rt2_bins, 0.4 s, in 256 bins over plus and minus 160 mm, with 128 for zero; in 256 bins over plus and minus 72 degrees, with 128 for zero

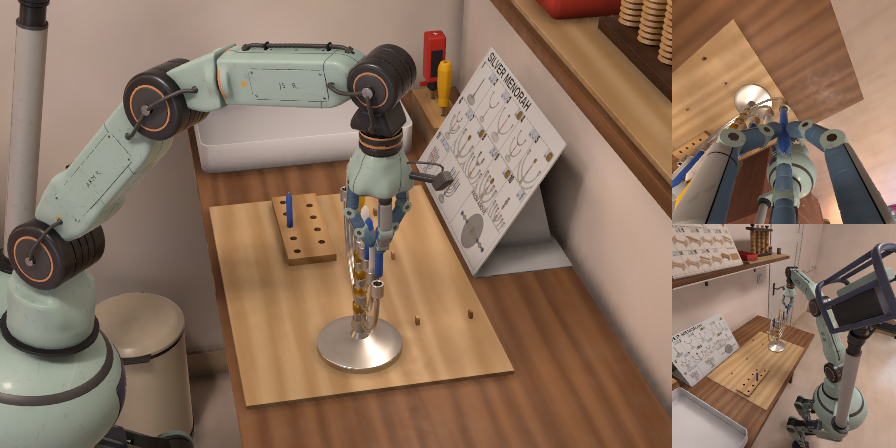R 418 -327 314, 0 0 -100, -91 -42 0, 6, tips 0 -12 146, 10 6 146, -9 5 147. Base. Camera 27 -1601 1201, 21 81 -54, 97 -25 0

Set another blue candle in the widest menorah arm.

0 127 128 120 127 128 128 255 128 128 128 128 128 128 128 128 128 128 128 128
